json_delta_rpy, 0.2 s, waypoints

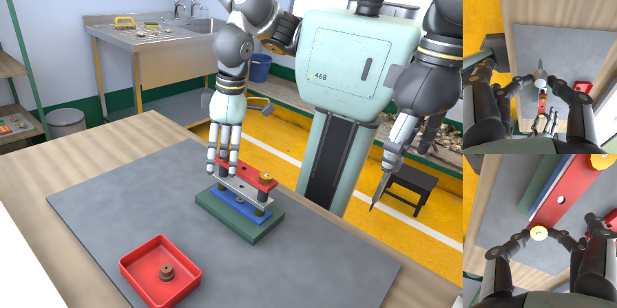R 512 -113 163, 0 0 -100, 85 53 0, 27, tips 0 -25 145, 23 78 145, 0 20 146, -23 78 145. L 518 213 296, 1 -1 -100, 99 -13 1, 20, tips 0 21 145, 23 -78 145, 0 -17 146, -23 -78 145. Base. Camera 998 222 532, -71 -46 -54, -59 81 8

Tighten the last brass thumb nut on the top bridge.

{"right": {"position": {"x": -0.7, "y": 0.0, "z": 0.0}, "rotation": {"roll": 0.0, "pitch": 0.1, "yaw": 28.8}, "grip": 0.23, "thumb": {"thumb_x": 0.0, "thumb_y": -1.4, "thumb_z": 0.0}, "index": {"index_x": 0.0, "index_y": 0.8, "index_z": -0.4}, "middle": {"middle_x": 0.0, "middle_y": 1.6, "middle_z": 0.0}, "ring": {"ring_x": 0.0, "ring_y": 1.0, "ring_z": -0.5}}, "left": {"position": {"x": -0.4, "y": 0.2, "z": 0.6}, "rotation": {"roll": 0.1, "pitch": 0.0, "yaw": 0.0}, "grip": 0.04, "thumb": {"thumb_x": 0.0, "thumb_y": -12.9, "thumb_z": -5.0}, "index": {"index_x": 0.0, "index_y": -0.9, "index_z": -0.1}, "middle": {"middle_x": 0.0, "middle_y": 19.2, "middle_z": -8.3}, "ring": {"ring_x": 0.0, "ring_y": -0.9, "ring_z": -0.1}}}
